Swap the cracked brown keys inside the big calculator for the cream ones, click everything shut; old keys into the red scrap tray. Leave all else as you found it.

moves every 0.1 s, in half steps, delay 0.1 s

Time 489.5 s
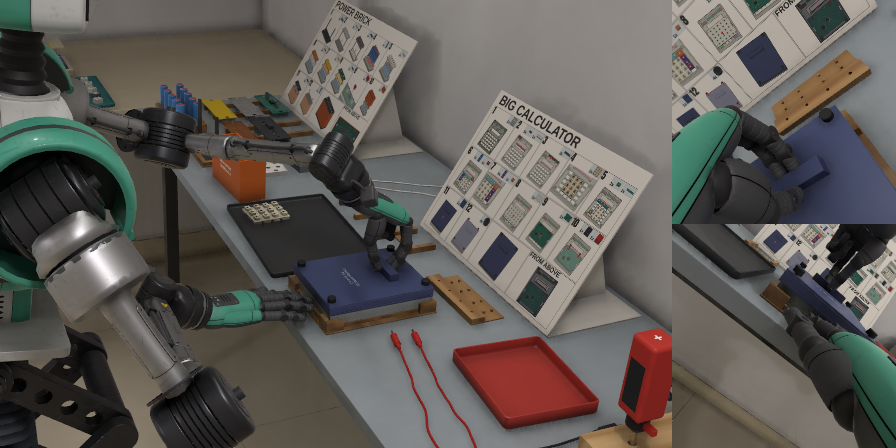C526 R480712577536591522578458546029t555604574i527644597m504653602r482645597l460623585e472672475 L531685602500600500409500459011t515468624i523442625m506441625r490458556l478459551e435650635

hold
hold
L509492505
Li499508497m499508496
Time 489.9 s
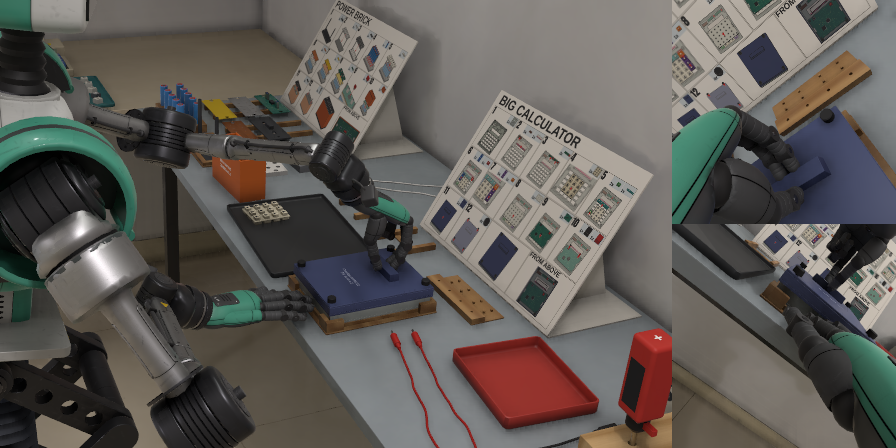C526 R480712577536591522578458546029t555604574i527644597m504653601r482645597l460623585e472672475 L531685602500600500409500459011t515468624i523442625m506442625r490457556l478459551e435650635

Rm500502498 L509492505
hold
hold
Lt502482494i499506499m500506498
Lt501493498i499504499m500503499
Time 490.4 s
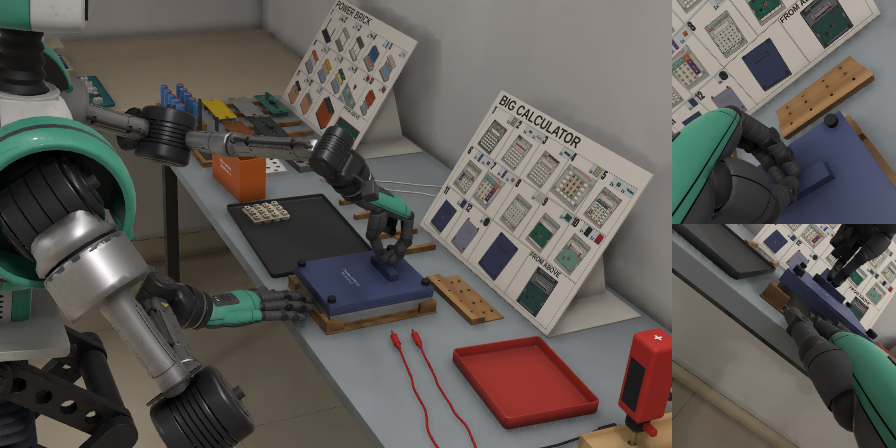C526 R480712577536591522578458546029t555604574i527644597m504653601r482645597l460623585e472672475 L531683602501600500409501459000t516456620i523447623m505448622r490457556l478459551e436649635

Lt501493498i499506498m500504499
R506504503500500502500 L506506503t499506504i501500502m501499503r500503510l501502509
Lt499505504i501500502m501500503
Rm499501500 L505504503t499502503i500503501m500501502
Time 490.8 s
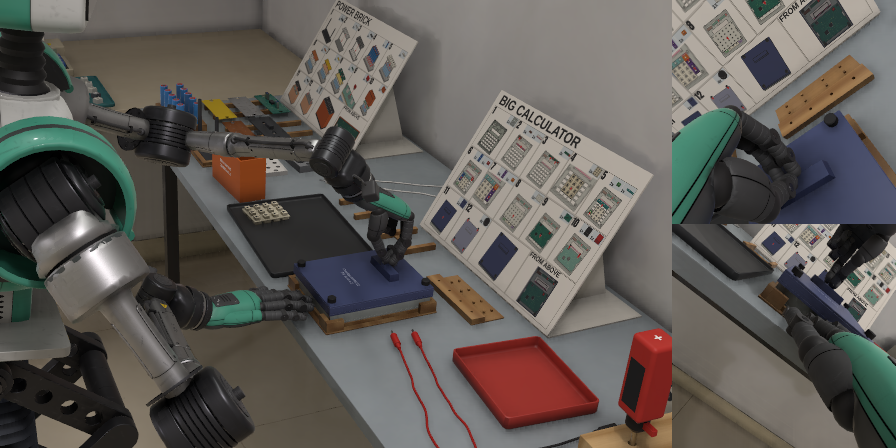C526 R480712577539589523577455545029t555604574i527644597m505653602r482645597l460623585e471672475 L532683602500600500409500459000t516457622i523447625m506449623r490458558l479460553e436649635

Lt500498501l500500502
R506500501495500507500 Lt500495498i499505498m500504498
Lt500493497i499505498m500504498r500500499l500500499
Rm500499501 Lt500500499i500499499m500498499
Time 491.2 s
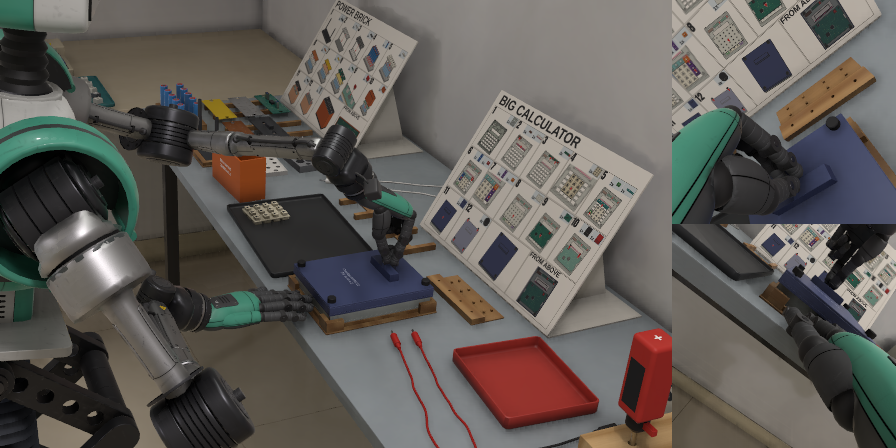C526 R480712578538590523578456545030t555604574i527644597m504654601r482645597l460623585e471672475 L532683603500600500409500459000t516458624i524449626m506449626r490460566l479461559e436649635

Rm500499501 Lt500510500i501489501m500488500r500500501l500501500
Lt500516500i502484501m500486500r500500501l500500501
Rm500499500 Lt499517501i500487500m500487501
Lt499516501
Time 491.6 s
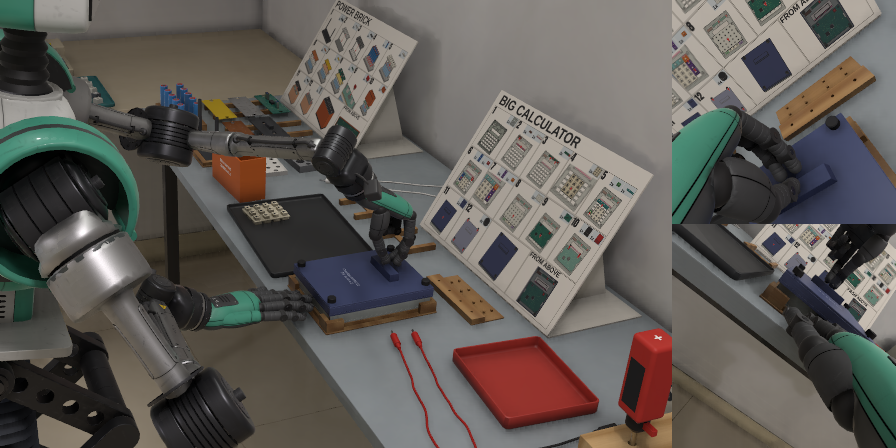C526 R480712578537590522578456545030t555604574i527644597m504654601r482645597l460623585e471672475 L532683603500600500409500459008t516462623i525440626m506440625r490460566l479461559e436649635

Rm500499501 Lt499509501m500497500
Lt500501501
R508502501497500506500 L500500500t500497501
R512498502493500511500m500498502 L498500498t500497500
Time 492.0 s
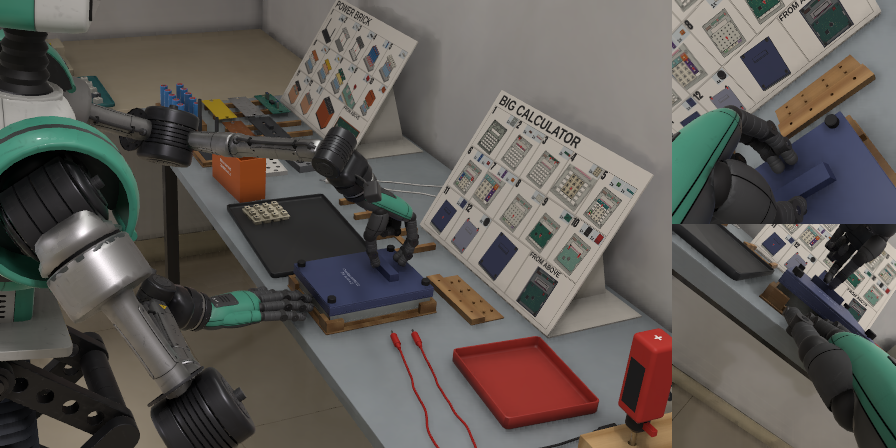C526 R480712578537590522578456545030t555604574i527644597m504654601r482645597l460623585e471672475 L532684603500600500409500459029t515477624i524433625m506433625r490460566l479461560e436649635

R516494502490500514500m500498503 L494502497
R523496503488500516500 L494506497
R525504505488500518500 L498512498
R529514506490500518500m499500500 L502516502
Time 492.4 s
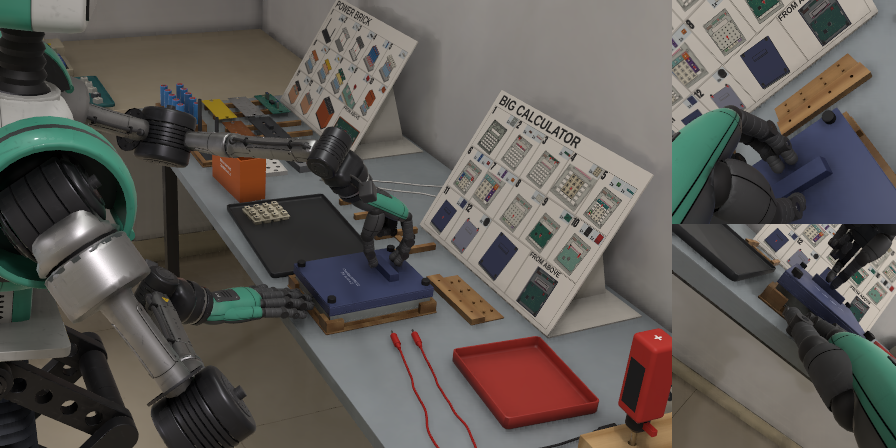C526 R479710577534592520579461547029t555604574i527644597m505652603r482645597l460623585e472672475 L530683602500600500409500459026t515474624i524433625m506433625r490460566l479461560e435649636

R531522508490500516500 L506518503
R533526507 L508516503
R533526507m499500499 L508514503
R533524507m499500500
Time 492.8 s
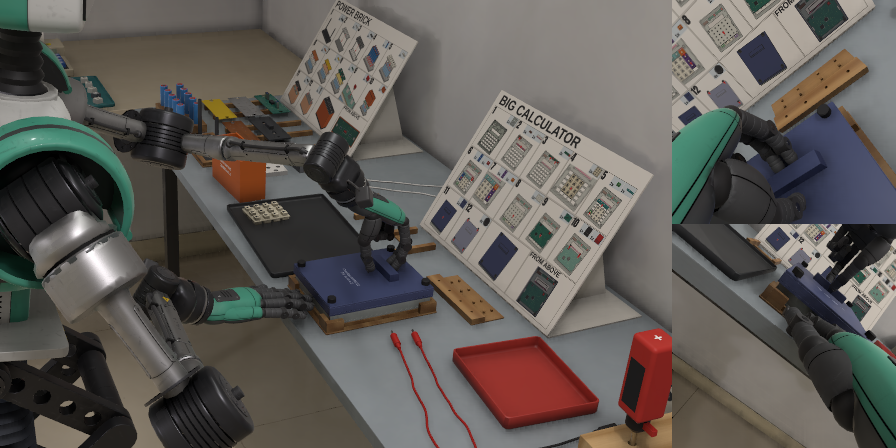C526 R479711577534592520579460547030t555604574i527644597m505654602r482645597l460623585e472672475 L529685601501600500409501459026t515474624i524433625m506433625r490460566l479461560e434650636

Rm499497503
Rm499496505 L509508505
hold
hold
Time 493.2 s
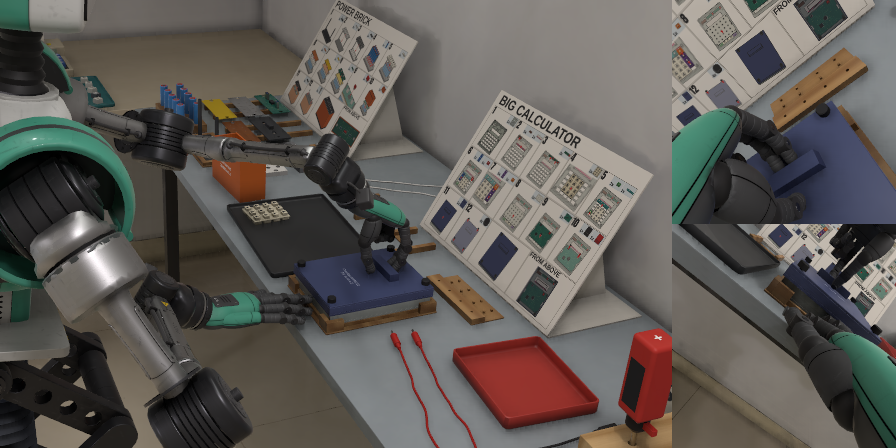C526 R479713577533592520579461547032t555604574i527644597m504659594r482645597l460623585e471672475 L530686601500600500409500459026t515474624i524433625m506433625r490460566l479461560e434651636

R538508509m499493508
R535506507m499493509
Rm499491511
R533508507m499491511
Rm500490512 Lt501499500
Rm500489512
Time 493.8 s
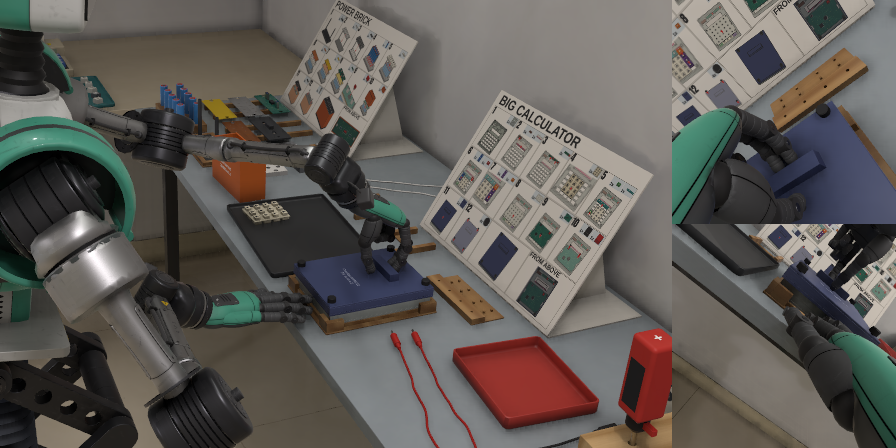C526 R479712577534592520579461547031t555604574i527644597m504657597r482645597l460623585e471672475 L530686601500600500409500459027t515474624i524433625m506433625r490460566l479461560e434651636

Rm500488513
Rm500487513
Rm499489512 Lt500495500i500504500m500504500
Rm499491509 Li500505500m500505500
R525518503m498493507 Lt500494500i500505500m500505500
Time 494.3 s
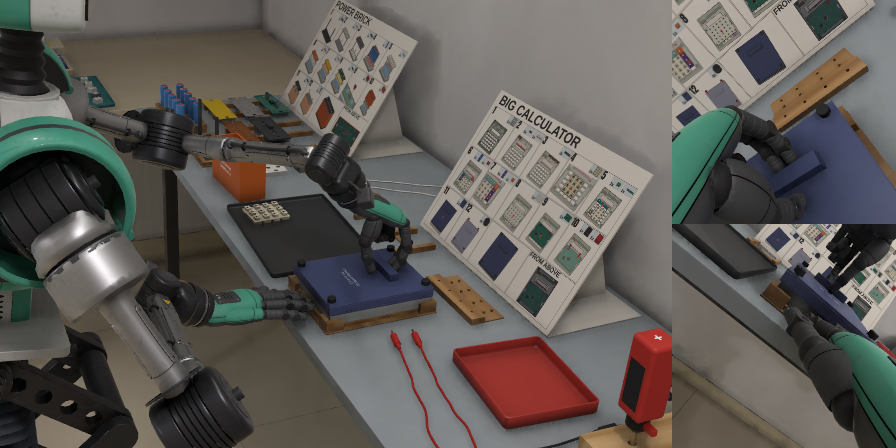C526 R480711577534592520579460547027t555604574i527644597m505649606r482645597l460623585e472672475 L530686601500600500409500459025t515474625i524434625m506434625r490460566l479461560e434651636

Rm498494505 Lt500495500i499500500m500500499
Rm497495505 Lt500495500m500499500
Rm497496504 Lt500495500
Rm497497503 Lt500494500
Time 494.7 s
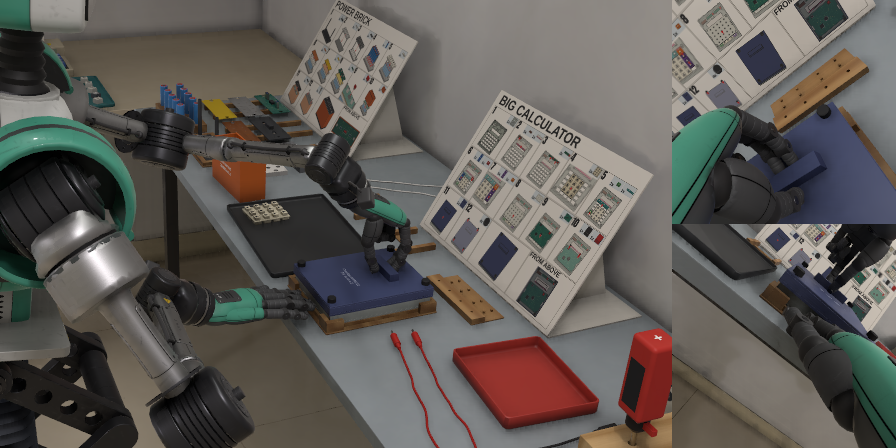C526 R480711577534592521579460547027t555604574i527644597m506648607r482645597l460623585e472672475 L530686601500600500409500459019t515468625i524435626m506435625r490460566l479461560e435650636

Rm497498503 Lt500493499
Rm497498502 Lt500493499
Rm496500500 Lt500493499
Rm496501498 Lt501491497i500506498m500505498l500500499
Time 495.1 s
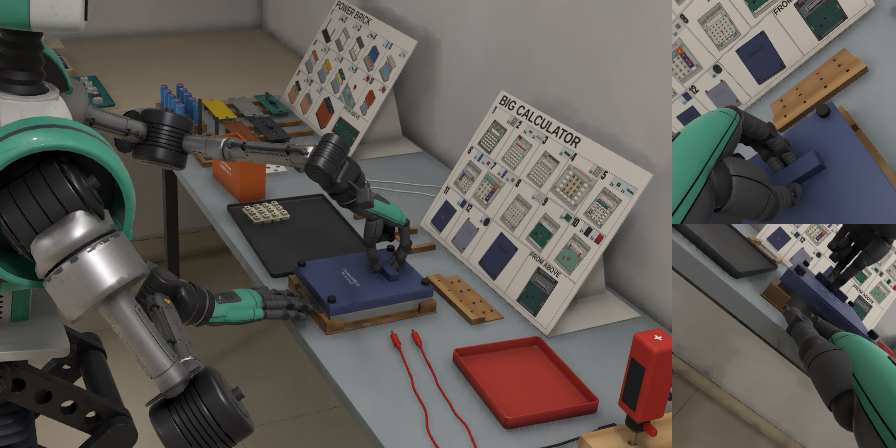C526 R480711577534592520579461547027t555604574i527644597m506648608r482645597l460623585e472672475 L530686601500600500409500459015t515464625i523434626m506434626r490460566l479461560e434651636

Rm495503496 Lt502481492i499512497m499511496r500500497l500500497
Rm495504495 L509506505t504471486i498516494m499515493l501500497
Rm495504494 L509502505r500500497
Rm495505493 L509500505t504471486i498515495r500500497l501499498
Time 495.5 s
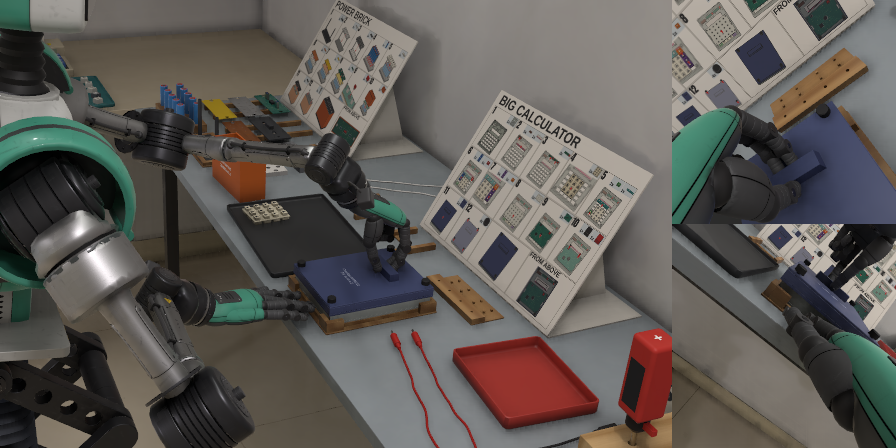C526 R480711577533592520579461548027t555604574i527644597m506648609r482645597l460623585e472672475 L530686601500600500409500459011t515462624i524436625m506436625r490460563l479461557e434651636

Rm495505493 L509496505l501500498
Rm495505492 L509494505r500500497l500500498
Rm494505491 L508492503r500500497l500500498
Rm494505490 L508494503
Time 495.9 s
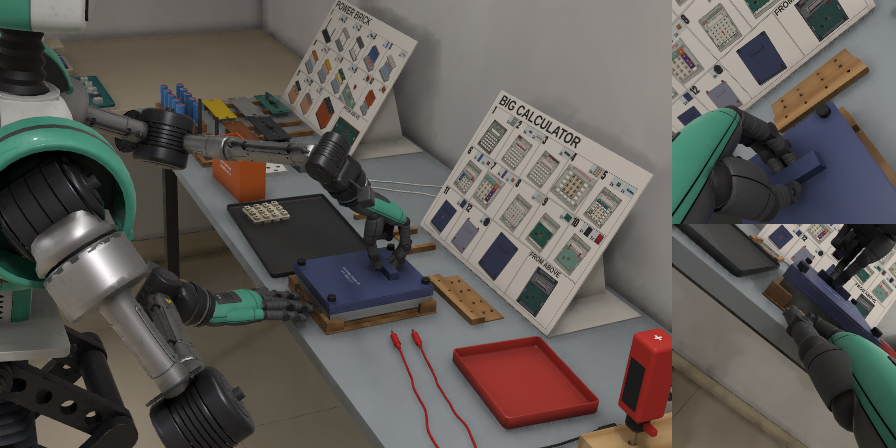C526 R480712577533592520579462548027t555604574i527644597m505649608r482645597l460623585e472672475 L530685602500600500409500459011t515462624i524436625m506436625r490460560l479460555e435650636

Rm494506489 L508496503r500499498l500499498
Rm494504493
Rm494505494
Rm494507494 Lm499513495r499499499l500499499
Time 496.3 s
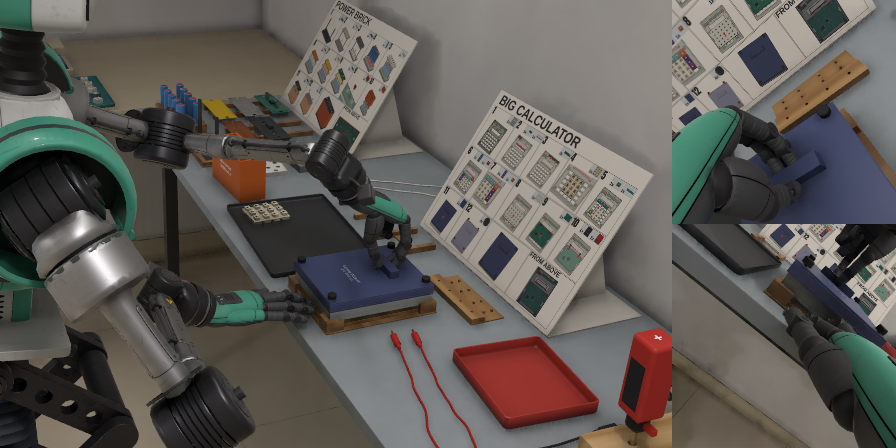C526 R480712577532593519579462548027t555604574i527644597m505649602r482645597l460623585e472672475 L530684601500600500409500459011t515462624i524436625m506436625r490459558l479459552e435650636

Rm494508494
R523512503
R518512499m493508494 L505502503r500499499
R512510496 L502504502
R505506495e508494503 L500506500
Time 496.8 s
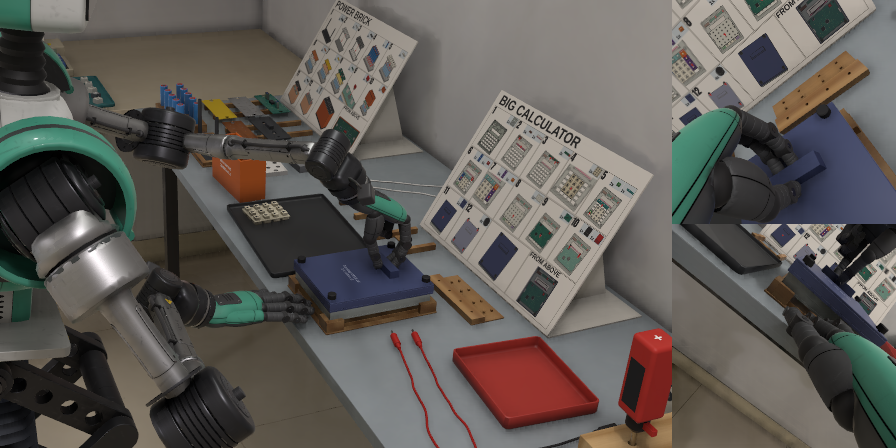C526 R479712577532593519579463548028t555604574i527644597m505651602r482645597l460623585e472672475 L530684601500600500409500459011t515462624i524436625m506436625r490458557l478459552e435650636

R499500494m493504495e508494503 L500508500
R497492492m493504495 L500508500
R493486493 L500508500
R493484495 L498506500
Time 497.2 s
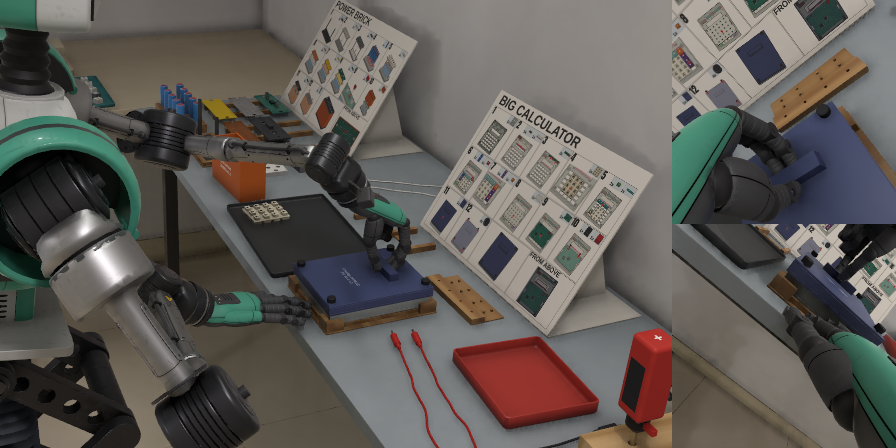C526 R478712576529594517581467549030t555604574i527644597m502655599r482645597l460623585e472671474 L530686601500600500409500459011t515462624i524436625m506436625r490458556l478458551e434651636

R494488497m502499502 L498508500
R496494499m505496505
Rm505496505
Rm503497503
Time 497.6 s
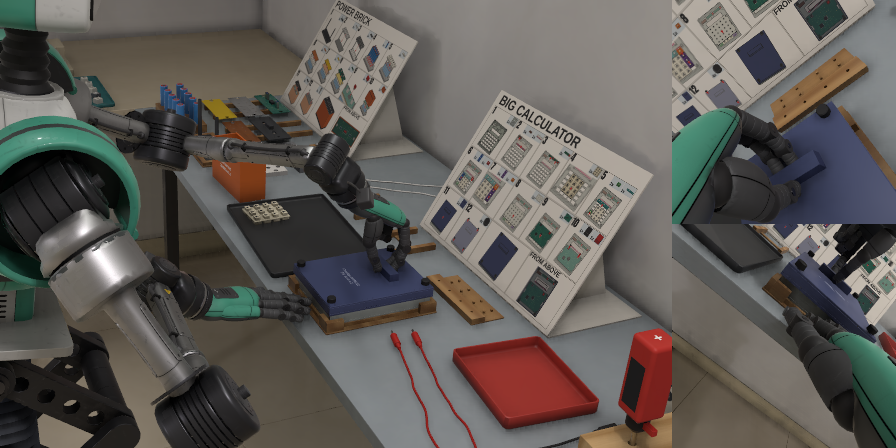C526 R477710575527595516582469548031t555604574i527644597m501656598r482645597l460623585e473671474 L530686601501600500409500459011t515462624i524436625m506436625r490458556l478458551e434651636

hold
R502498502
R511498505502502498500
R517498508
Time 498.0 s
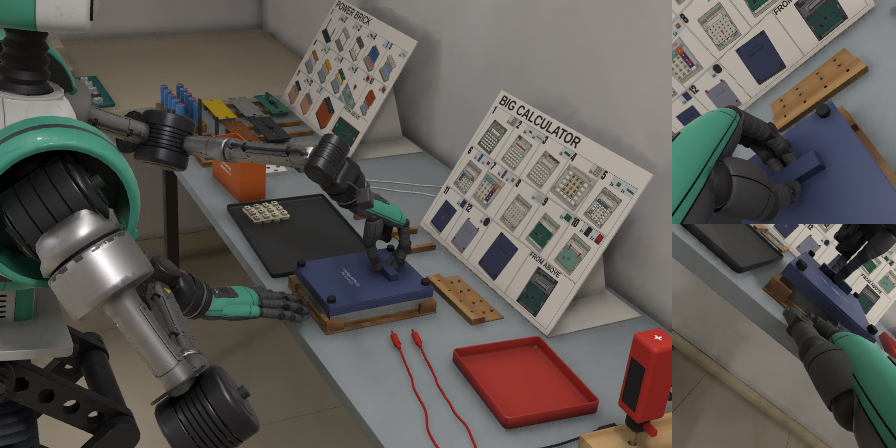C526 R477710575527595516582469548029t555604574i527644597m504653602r482645597l460623585e472671474 L530686601501600500409500459011t515462624i524436625m506436625r490458556l478458551e434651636

R519498509501500496500 L502506500
R521500509 L504506501
R524506511502500500500 L506504503
R528510510m502504497
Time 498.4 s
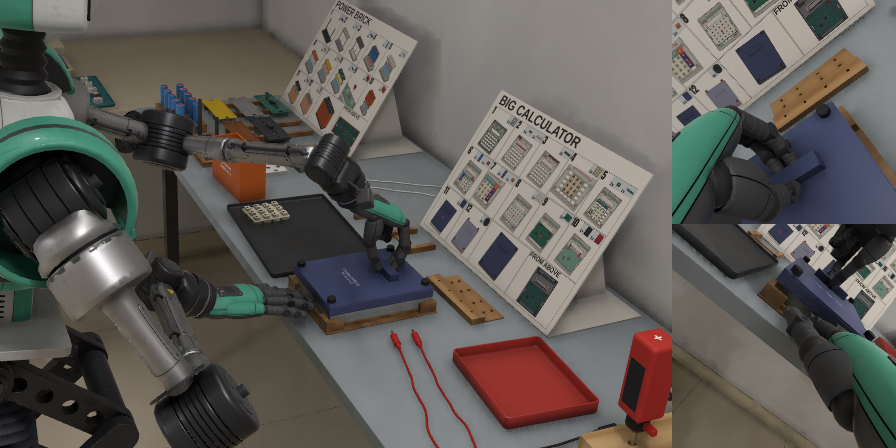C526 R479709576531594518581465547027t555604574i527644597m503649606r482645597l460623585e473671475 L530686601500600500409500459011t515462624i524436625m506436625r490458556l478458551e434651636

R527520508m502506495 L508504503
R529526508m503506494
R530526510493500509500m503508490 L509502505
R532522510m503506492
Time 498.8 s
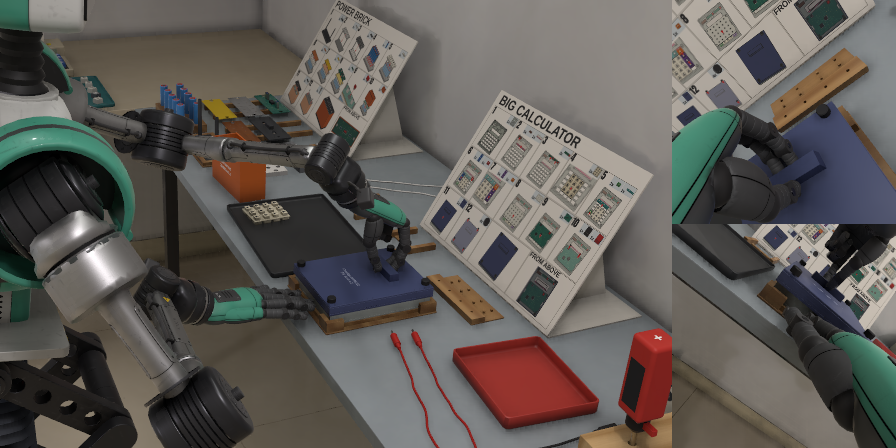C526 R480711577534592520579460546028t555604574i527644597m503650606r482645597l460623585e472672475 L530686601500600500409500459011t515462624i524436625m506436625r490458556l478458551e434651635

R532520510m503504495
Rm504505494
hold
hold
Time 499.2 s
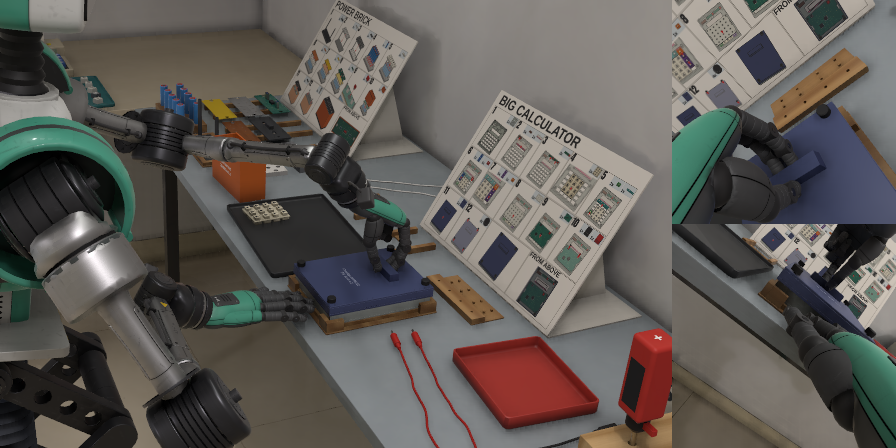C526 R480712577536591521579458545029t555604574i527644597m503652604r482645597l460623585e471673475 L530686601500600500409500459011t515462624i524436625m506436625r490458556l478458551e434651635

Rm504505494 L511502505
L511500507
Rm505505494 L511498507
L513496506
hold
L511494505
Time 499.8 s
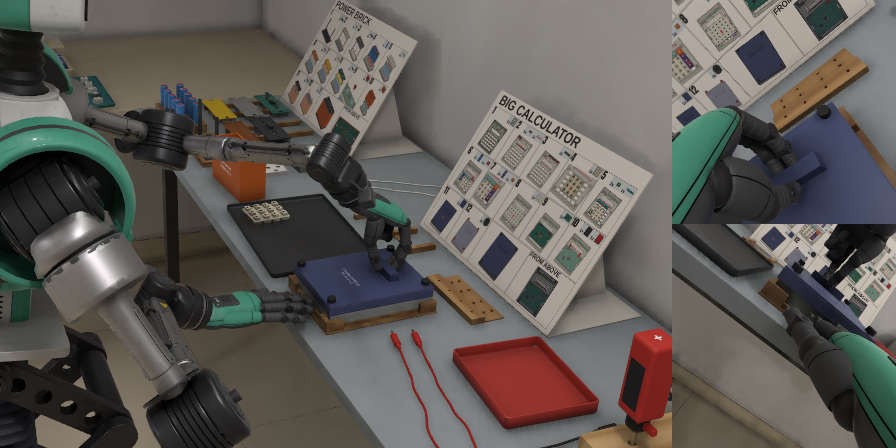C526 R480712577536591521579458545029t555604574i527644597m504653602r482645597l460623585e471673475 L530686602500600500409500459011t515463624i524437625m505437625r490458556l478458551e435651635

Rm505505495
hold
Rm506505494
hold
Rm506505493 L511494507
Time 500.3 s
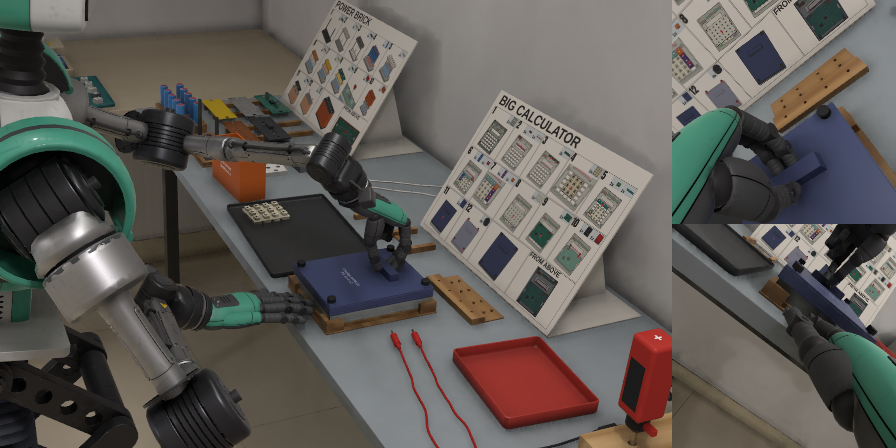C526 R480712577536591521579458545030t555604574i527644597m504654602r482645597l460623585e471673475 L530686602500600500409500459011t515463624i524437625m505437625r490458556l478459551e435650635

Rm506505494 L511492507
L513490506
Rm505505493 L513488506
Rm505504494
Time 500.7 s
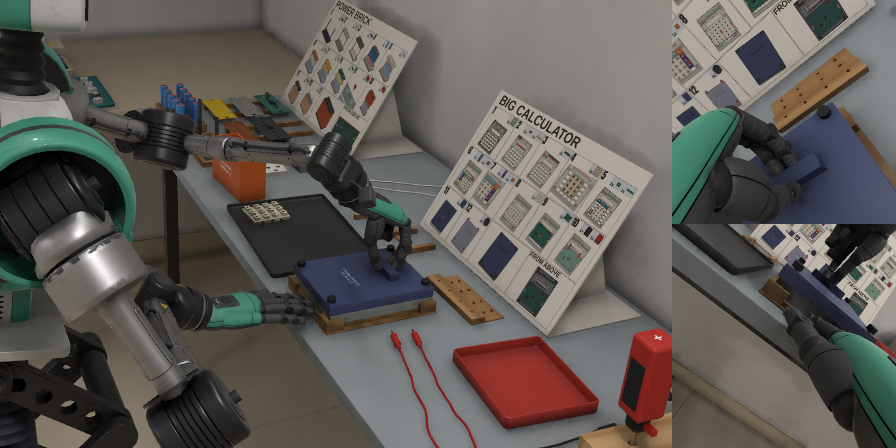C526 R480713577536591521579459544030t555604574i527644597m504654602r482645597l460623585e471673475 L530685602500600500409500459011t515463625i524438625m505437625r490458556l478458551e435650635

Rm505504495 Lt503469486m501510495r500499499l500500499
Rm505505493
Rm505505492
Rm505506491 Lt503470487i498512496m499508497
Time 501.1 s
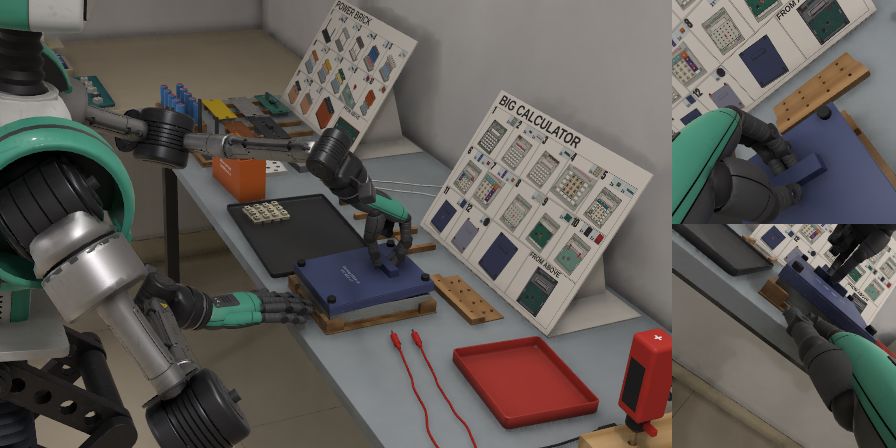C526 R480712577536591521579458544029t555604574i527644597m504653603r482645597l460623585e471673475 L530684601500600500409500459011t515464625i524438625m507438625r490457556l478458551e435650635

Rm505505492 L509500507t503472488i498511496m499507497
Rm505504495 L507496505t502474489i498510496m499506497
Rm505504494 L507486505t502475490i498509497
Rm505505494 L505476507t502476490m500506498
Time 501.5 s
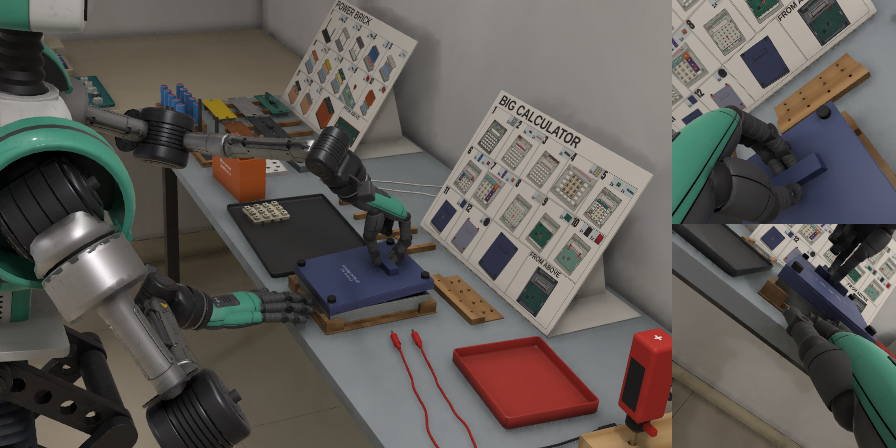C526 R480712577536591521579458544029t555604574i527644597m504652602r482645597l460623585e471673475 L530683601500600500409500459011t515464625i523438625m507438625r490457556l478458551e435650635

L499472518
L491478534t503477491
Rm505506493 L481488555500502500500t503478492m499508497e469492541
Rm505505495 L471498571e455494553
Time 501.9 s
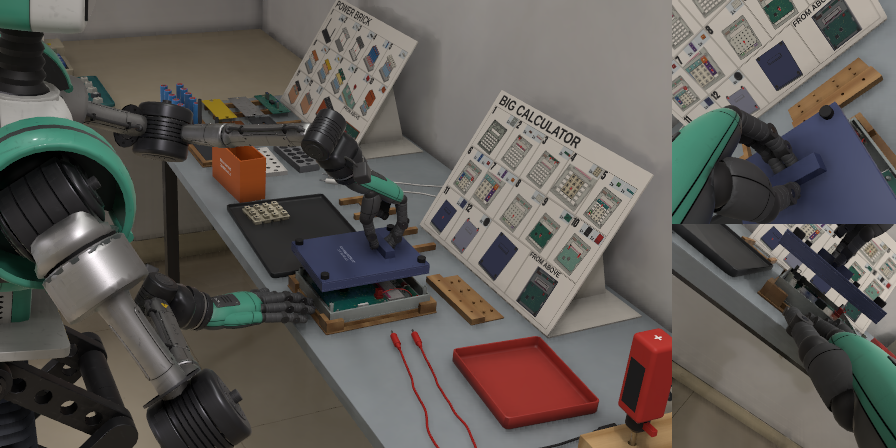C526 R480712577536591521579458544029t555604574i527644597m504652601r482645597l460623585e471673475 L527676606501600500409501459011t514463624i523437625m507436625r490457556l478458551e434648638

Rm505506494 L467504581498504502500
Rm505505496 L465508584i499510497
Rm505506495 L466508586
R532510510m505504496 L466508586500502502500
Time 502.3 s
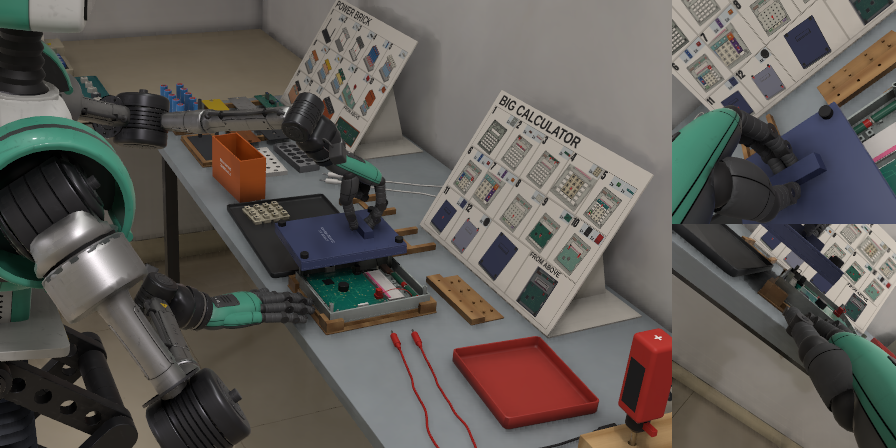C526 R480712577536591521579458544029t555604574i527644597m504653602r482645597l460623585e471673475 L519676622501600500408501461011t514463625i523437625m507436625r490457556l478458551e423648649

Rm505505495 L467510583500504502500
L469512579
Rm505505494 L475522566498502502500
L483536549
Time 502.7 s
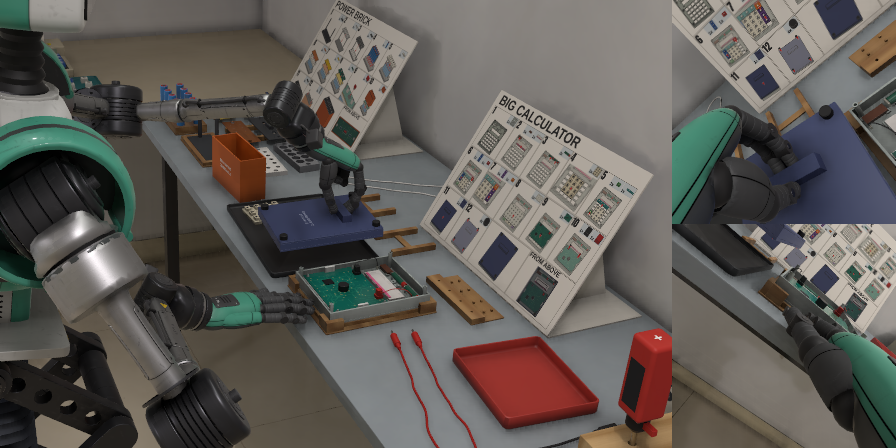C526 R480712577536591521579458544029t555604574i527644597m504653602r482645597l460623585e471673475 L510677638501600500407501463011t514463625i523437625m507436625r490457556l478458551e410647658

Rm505505493 L494550529e475502510
L502558514t504479492
L507556507
Rm505506492 L506546503
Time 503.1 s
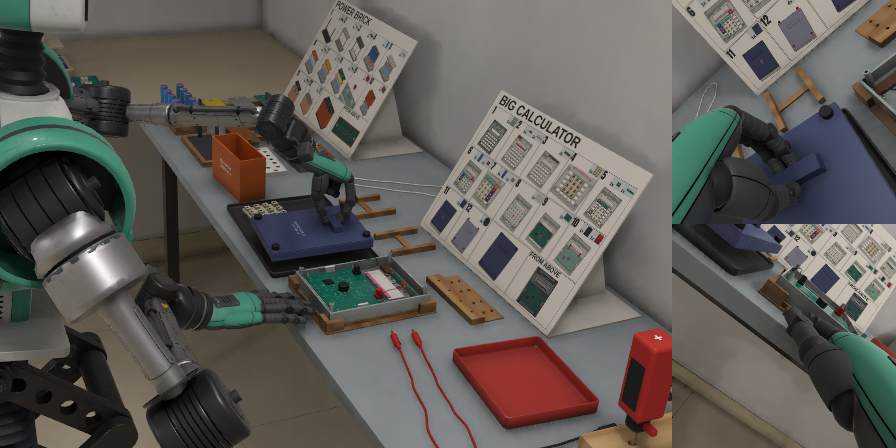C526 R480712577536591521579459544029t555604574i527644597m505652603r482645597l460623585e471673475 L507687643500600500407500463011t514463625i523437625m507436625r490457556l478458551e404648660

L506532503
L506522503
Rm505506491 L507514505
hold
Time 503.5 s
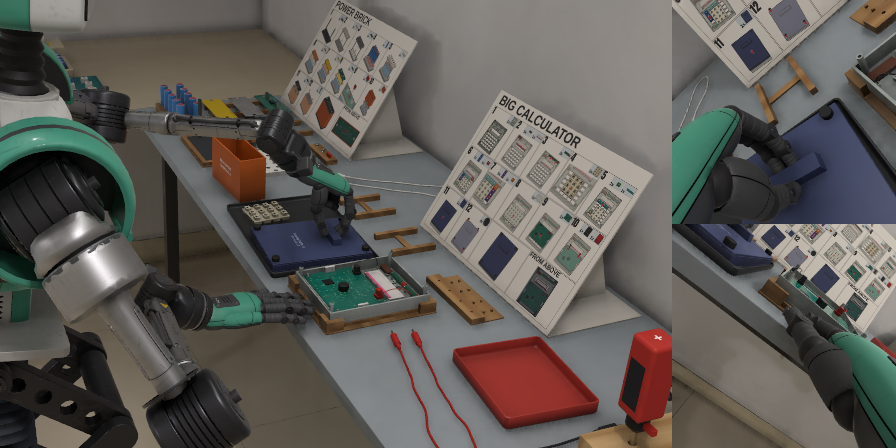C526 R480712577536591521579459545029t555604574i527644597m505653603r482645597l460623585e471673475 L508692643501600500407501463011t514463625i523437625m507436625r490457556l478458551e403650659

Rm504506491
hold
Lt503482493i498509497m500507497
Rm504507490 Lt501492498i499504499m500503499
Lt500501500i500499500m500499500
Rm504507489 Lt500501500
Rm504506489 Lt500502500i500498500m500498500
Rm504507488 Lt500502500i500498500m500498500
Rm504507487 Lt500505500i500496500m500496500
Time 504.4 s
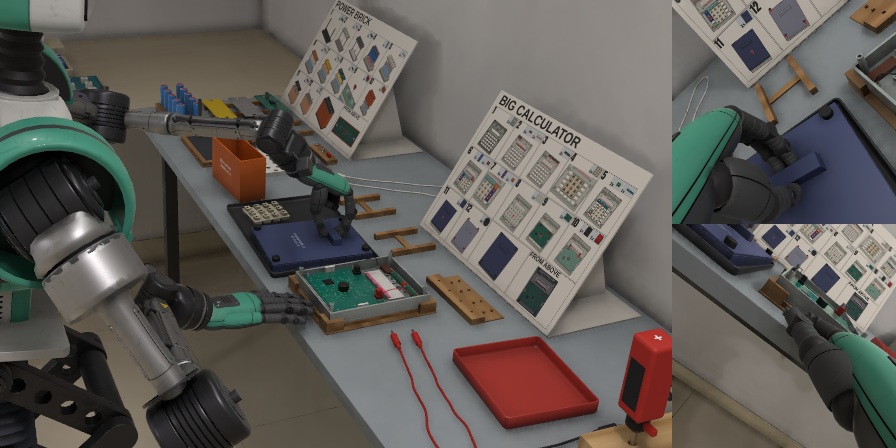C526 R480712577536591521579459545029t555604574i527644597m505653602r482645597l460623585e471673475 L507692643501600500407501463016t514464625i523434626m507434626r490457556l478458551e403650659

Rm504509485 Lt500516500i500491500m500491500r500501502l500501501
Rm504507491 Lt501518499i500494500m500493500r500502506l501502505
Lt501517499r500502505l500501504
L506506503t501510499m499498500r500503504l501501506
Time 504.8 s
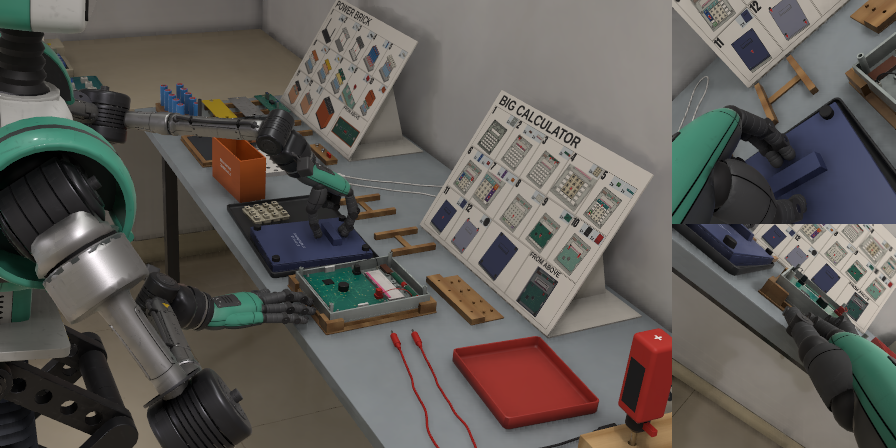C526 R480712577535591521579459545029t555604574i527644597m505652598r482645597l460623585e471673475 L508692643500600500407500463037t515479624i523427626m507426625r490459559l478460554e403650659

R525506509m503508493 L510484499t500499500r500502503
R523502507m503508494 L513456492t500495501i501500500r500501503l501501504
R517498504e519486505 L514440488t500494501i500502500m500501500l500500502
R510496501 L514444486i500502500m500503500r500499502
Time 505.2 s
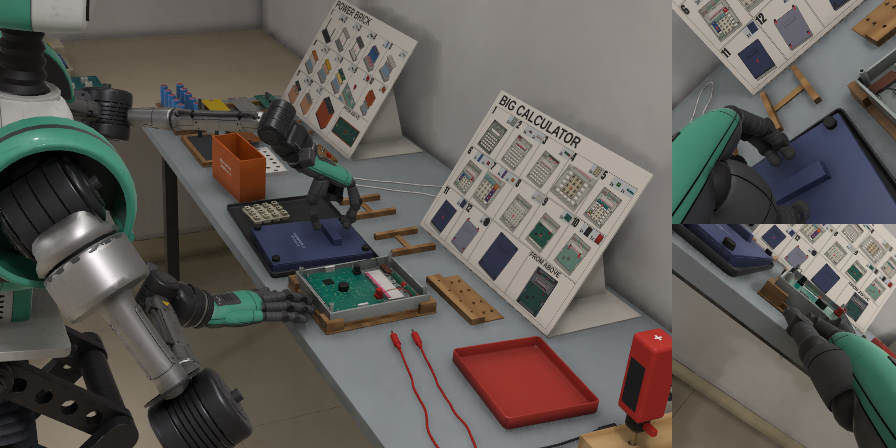C526 R480712577535591521580460545028t555604574i527644597m505651601r482645597l460623585e471673475 L508686642501600500407501463039t515480624i524427626m506425625r490461564l479461559e404649659

R504492499m503510488 L511464492m500504500
R498490498m502509489
R492490497m502508490 Lr500499501
R490490497m502507491 L500500500
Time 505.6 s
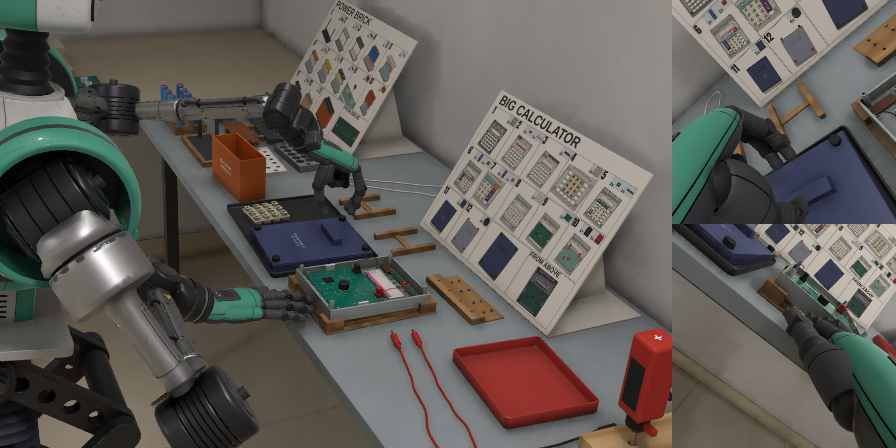C526 R479710576531593518581464546031t555604574i527644597m506657597r482645597l460623585e472672475 L510679640500600500407500463034t516478624i524429626m506429625r490460565l479461559e407647659

R494494497m500503496
Rm498496506
Rm497493510
Rm498493509
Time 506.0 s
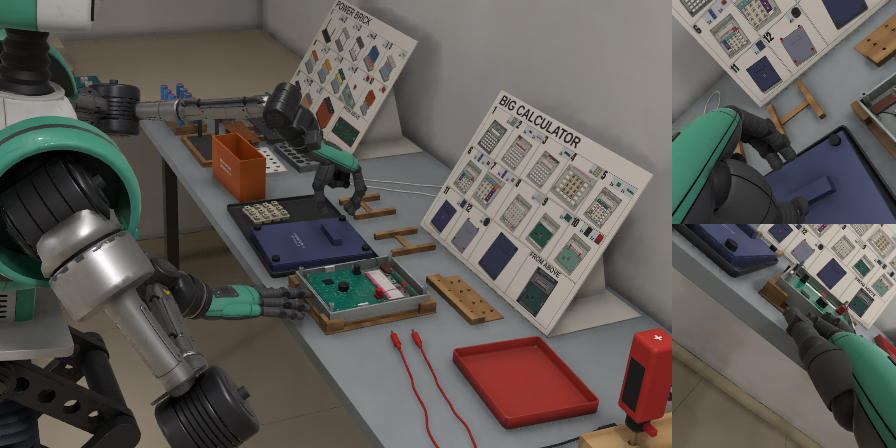C526 R478709575529594517581466547032t555604574i527644597m506659594r482645597l460623585e472672475 L510679640500600500407500463034t516478625i524429626m506429625r490459566l479461559e407647659

Rm499496505
hold
L498498500
L496496499
L496492499
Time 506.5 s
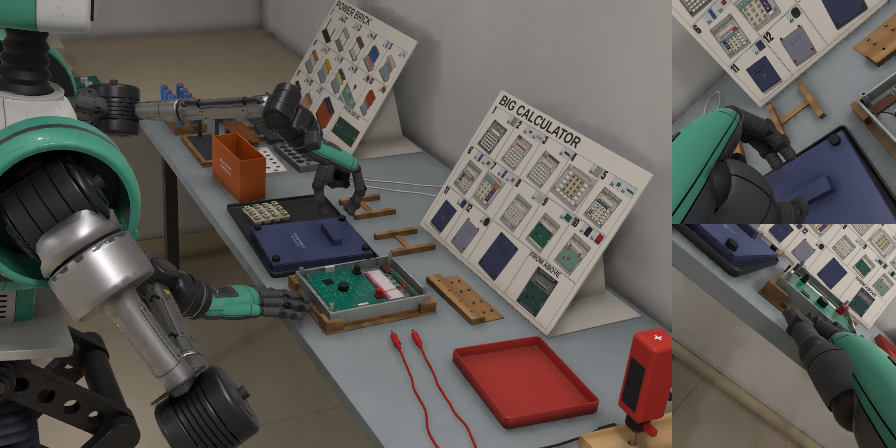C526 R478709575529594517581466547030t555604574i527644597m505654601r482645597l460623585e472672474 L510679640500600500407500463034t516478625i524429626m506429625r490459566l479461559e407647659

L496494499
L498496498
hold
hold
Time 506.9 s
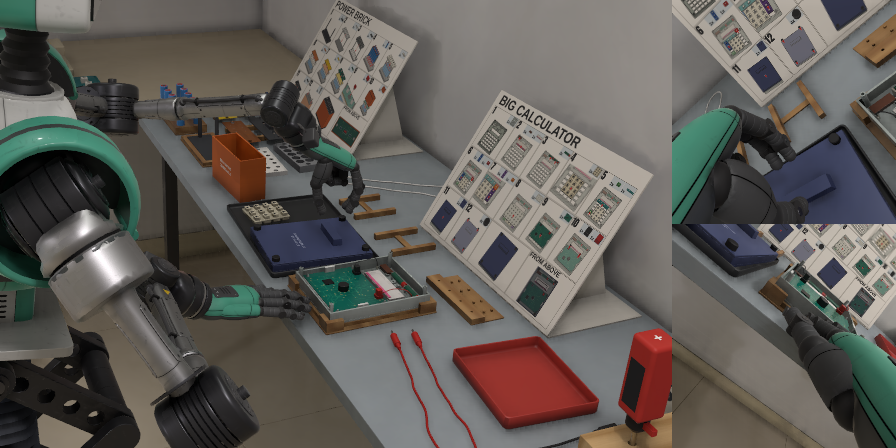C526 R478709575529594517581466547030t555604574i527644597m505654601r482645597l460623585e472672474 L509678640500600500407500463034t516478625i524429626m506429625r490459566l479461559e407647659

Li500499500
Lt499506501i499492502m500507496
Lt499517502i496480502m499519482
Lt500528500i496472499m500527462
Lt500527497i494475496m500517462
Li495486496m501507471
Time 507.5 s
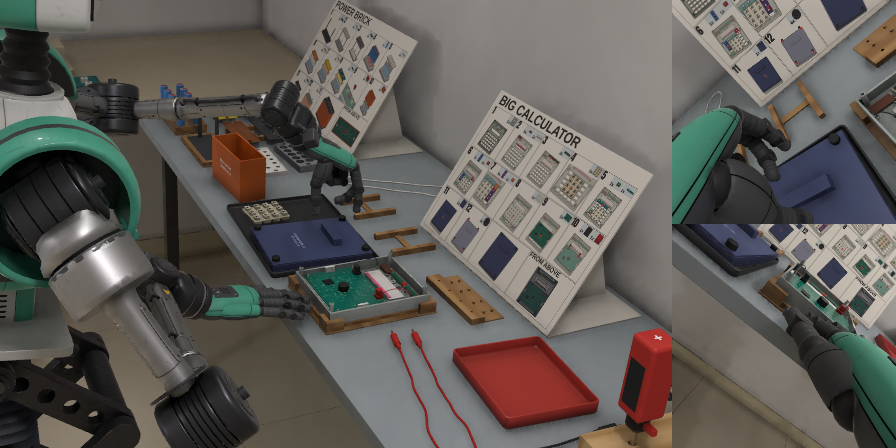C526 R478709575529594517581466547030t555604574i527644597m505654601r482645597l460623585e472672474 L509678640500600500407500463051t515495626i520409628m505450605r490459566l479461559e407647659

Lt500508498m501501489
Lm501501494
Lm500500497
Lt500499500i499504501
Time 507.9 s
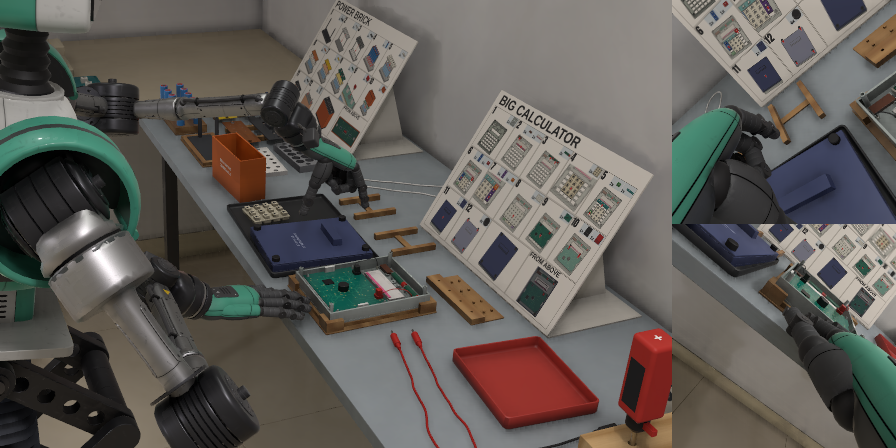C526 R478709575529594517581466547030t555604574i527644597m505654601r482645597l460623585e472672474 L509678640500600500407500463071t515512623i516395624m506457577r490459566l479461559e407647659

R504498501 L500500486500512500500t500494502i499513502
R511498505 L503500467500530500500t500489501i500518496
R515498508 L505502451500544500500t500486500i500514494
R517498508 L508504438500554500500t500489498i500511487
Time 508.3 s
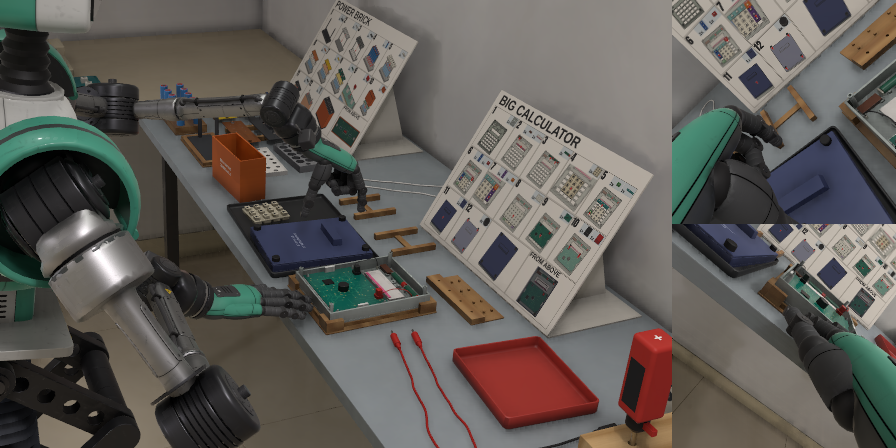C526 R479709576529594517581466547030t555604574i527644597m505654601r482645597l460623585e473671475 L509678636500600500404500473059t515506625i515408625m506457575r490459566l479461559e407647659

R521502509m500501500 L509504432500560498500t500491493i501511487e512498496
R525508509m501502499 L511506432498562500500t501489486i502510490
R527516508m501504496 L511506434498562500500t501490485i502509496
R527522508m501505493 L513508434498562500500t501489489i501506499
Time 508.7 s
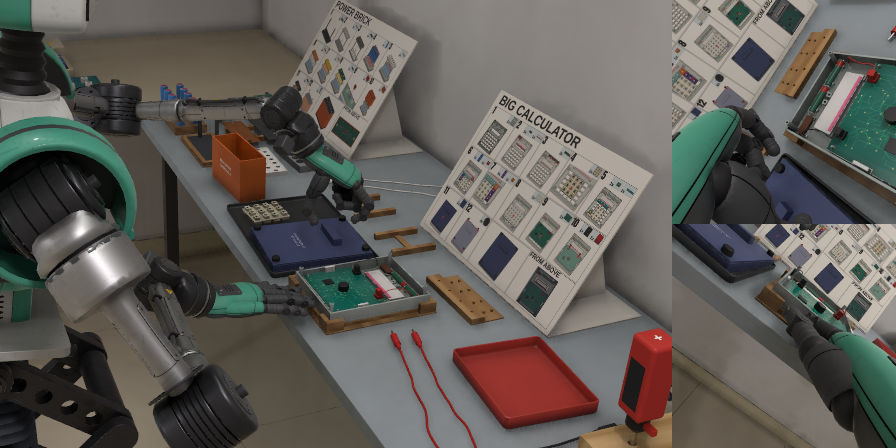C526 R479709577532593519580463547027t555604574i527644597m504649607r482645597l460623585e473672475 L510679622500600501401500515035t516490617i516424609m506457575r490459566l479461559e410647658

R527524508 L515510433498562500500t500489495i500505500
R527522508m501505493 L515508433498562500500t499497500i500502499
R527520508m502505493 L515510435498560500500t500496498i501508497m500500498r500500498l500500499
Rm502504493 L515512437500558500500t500501499i500501500m500500499r500501500l501500500
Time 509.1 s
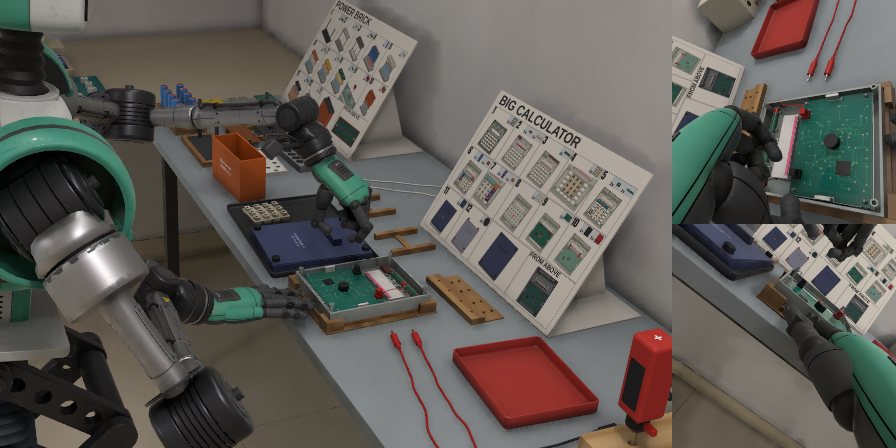C526 R480711577535591520579460546028t555604574i527644597m504651605r482645597l460623585e472672475 L512679607501600500418500557019t516478607i517431608m506457575r490459566l479461559e417648653

Rm502504493 L513520448500550500500t501497499i500499501r500500501
Rm502504493 L511530462498538500500t500499500i499496501m500500501l500500501
R529512508m502504493 L509536479498522502500t501497500
Rm502500497 L509536493500510502500
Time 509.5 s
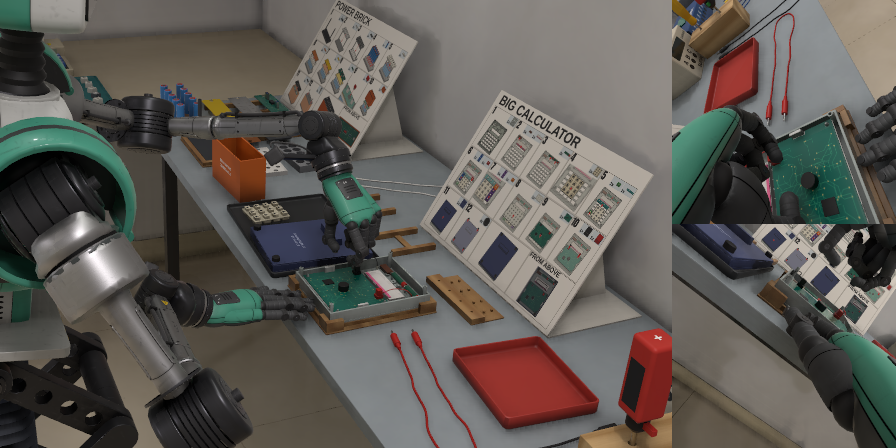C526 R480711577536591521579459545029t555604574i527644597m504652604r482645597l460623585e471673475 L513683595501600500444500583017t517476606i517432608m506457574r490460566l479461560e426649646

Rm503504492 L508528501
Rm503504492
Rm503506490
Rm503505494
